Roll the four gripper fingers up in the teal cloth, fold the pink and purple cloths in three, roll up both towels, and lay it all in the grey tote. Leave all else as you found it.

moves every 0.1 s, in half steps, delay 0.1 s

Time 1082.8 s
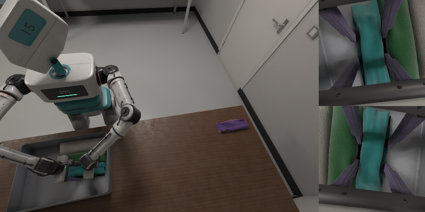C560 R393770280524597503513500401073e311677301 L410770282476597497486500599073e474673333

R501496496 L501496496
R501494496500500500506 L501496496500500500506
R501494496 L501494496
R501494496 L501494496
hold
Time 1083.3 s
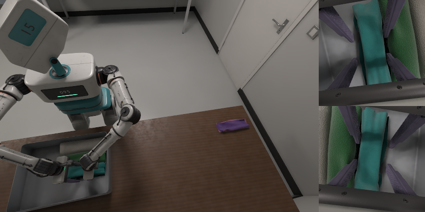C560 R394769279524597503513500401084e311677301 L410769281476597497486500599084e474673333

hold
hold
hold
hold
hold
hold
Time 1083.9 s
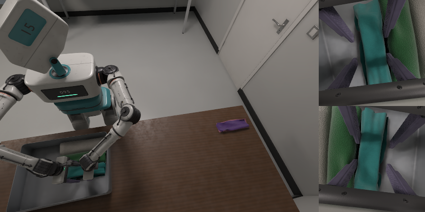C560 R394768279524597503513500401084e311677301 L410768281476597497486500599084e474673333

hold
hold
hold
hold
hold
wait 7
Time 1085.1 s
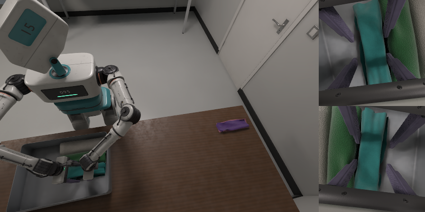C560 R394768279524597503513500401084e311677301 L410768281476597497486500599084e474673333

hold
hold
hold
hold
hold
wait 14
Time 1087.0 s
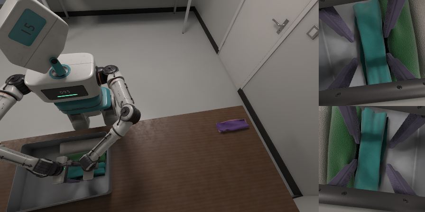C560 R394768279524597503513500401084e311677301 L410768281476597497486500599084e474673333

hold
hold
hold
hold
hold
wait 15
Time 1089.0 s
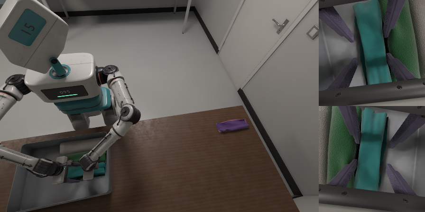C560 R394768279524597503513500401084e311677301 L410768281476597497486500599084e474673333

R500486498500498500500 L500486500
R501472496 L500472500500498500500
R501466496500498500500 L500466500500496500500
R500468498500498500500 L498466500
R500466498500498500500 L500466500500498500500e499474504
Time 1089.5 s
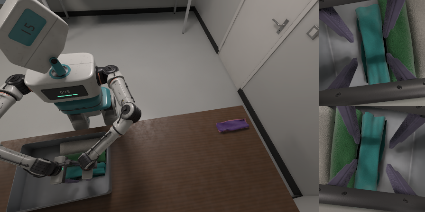C560 R394762278524597504515500401084e310674301 L410762281476597496484500599084e475670334

R500464500500498500500 L500466500e499476504
R498464501500498500500 L500464500500498500500
R500464500500498500496 L502464500500498500496
R498464501498496500500 L503462503500498500500
R495462503496496499493 L505462505498498500493
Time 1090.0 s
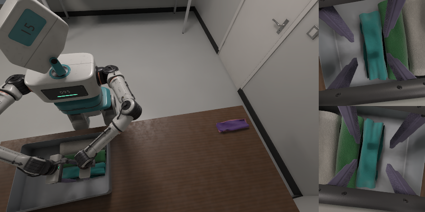C560 R394752278524597503517499402083e309670302 L411752281476597495483501598084e477664336

R491460504496498499500 L508460508494498500500
R490458508495498497496 L511458513492498500493e523468524
R485456509491498496500e468470513 L516458517492498500500e524466529
R483458510489498495497e465470516 L517458521489498501496e530466535
R481458512489498495500e458476518 L521456522487498501500
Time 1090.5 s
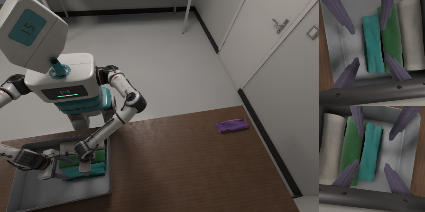C560 R390740280527596497519491402070e301663305 L414740285476596487480509598070e483655344

R481458512491498496500e463480517 L519458521487498501500
R488474507495498497500e476486513 L513474514
Re493496504
R500502500 L500502500
hold
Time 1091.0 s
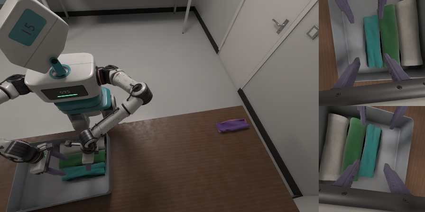C560 R387734282530595492520486403070e296660307 L417734288476595481479514597070e488652349

hold
B500500503
B499500508
B498500514
B498500520
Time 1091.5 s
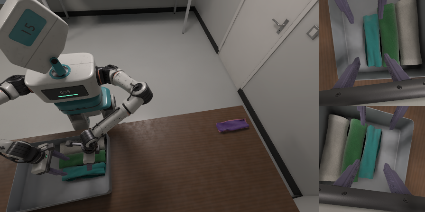C560 R390734283530595493522486404070e298660306 L419734290476595481477514596070e489652352

B497500526
B496500532
R502500500 L502500500 B496500537
B495500542
B495500547
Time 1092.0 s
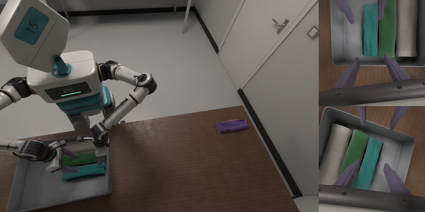C560 R405734287530595497535486407070e311660298 L433734298479595478465514593070e494652369

B494499552
B494499557
B493500561
R502500500 B493500565
L501500502 B492500568
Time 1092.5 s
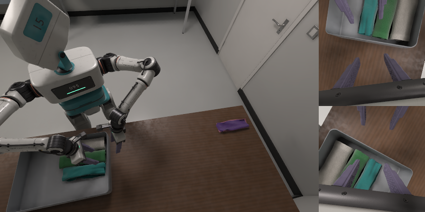C560 R429734300530595504554486417070e334660289 L454734316484595473445514583070e497652399

B492499571
B491499575
B491499578
B491500579
B491500581
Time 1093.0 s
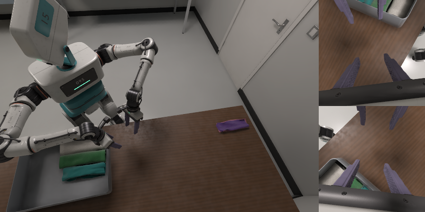C560 R455734323528595513576486436070e367660286 L474734346492595470424514563070e492652438

B491499583
B491499584
B491499584
B490499584
B490499584
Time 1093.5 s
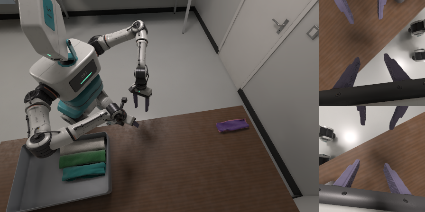C560 R474734356522595521592486464070e403660293 L485734384502595469408514536070e472652477

B491499583
B491499582
B491500581
B491500579
B491499576
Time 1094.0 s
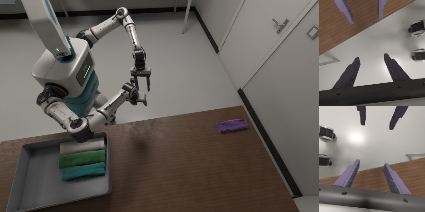C560 R482734393515595527599486494070e433660311 L483734423512595471401514506070e443652507

B492499573
B492500571
B493500568
B493499564
B493499559
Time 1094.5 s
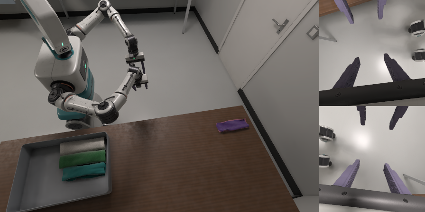C560 R479734425507595529597486521070e454660333 L473734454519595475403514479070e411652525

B494500555
B494500550
R500500500 L502500500 B495500545
B495500540
L500500498 B496500535
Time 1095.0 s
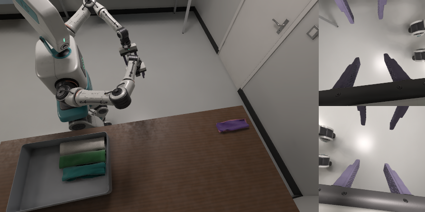C560 R472734446502595530591486538070e465660351 L460734473523595479409514462070e387652532

B497500530
B498500524
R502500499 B498500518
L500500498 B498500513
R500500498 B499500507
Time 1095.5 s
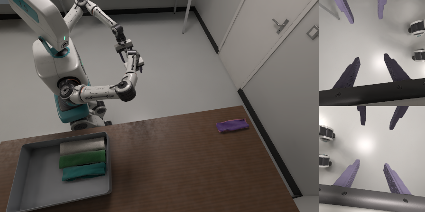C560 R468734455499595531588486546070e468660360 L454734481525595482412514454070e376652533

B501500502
B504500499
B509500499
B514500500
B518500501
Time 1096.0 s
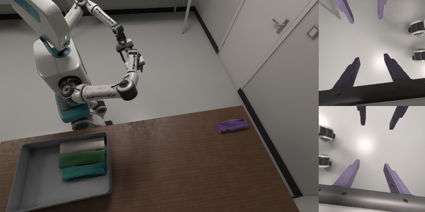C560 R471734457499595531588486546070e472660361 L457734483525595482412514454070e378652535

B522500500
B527500500
B532500500
B536500500
B539500499
